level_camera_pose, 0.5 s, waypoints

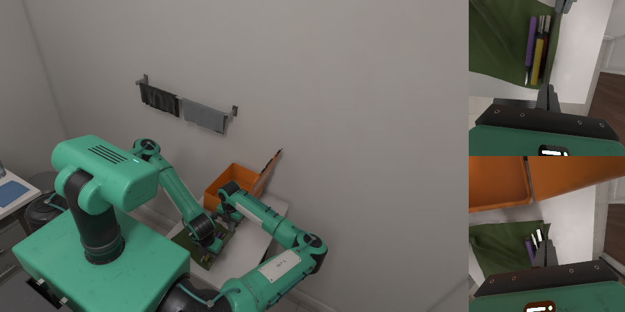R 87 978 753, 13 99 -7, 87 -15 -47, 2. L 14 982 621, 22 97 11, 86 -14 -48, 2. Base. Camera 1063, 6 61 79, 99 -10 0
R522745438513599493587485453002 L503745405522597511586486452002 B500500500

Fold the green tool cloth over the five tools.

R517746441519598490586478453003 L498747408528596507585478452002
